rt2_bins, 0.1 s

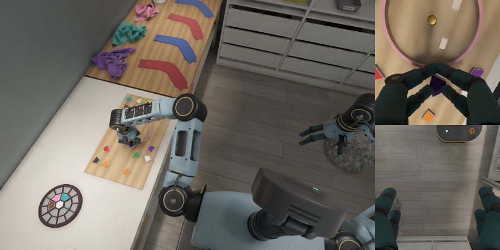R 412 -213 1091, 0 0 -100, 0 100 0, 112, tips 19 -66 131, 19 66 131, -19 66 131, -19 -66 131. L 316 547 862, 11 3 -99, 30 -95 1, 0, tips 19 4 129, 19 -6 129, -19 -13 130, -19 14 130. Base. Camera -54 178 1791, 49 12 -86, 28 -96 2

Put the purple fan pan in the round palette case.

0 128 128 128 128 128 128 0 128 128 128 128 128 128 128 128 128 128 128 128 107 140 128 128 126 158 255 128 127 128 128 128 128 128 129 128 128 126 127 128 128 128
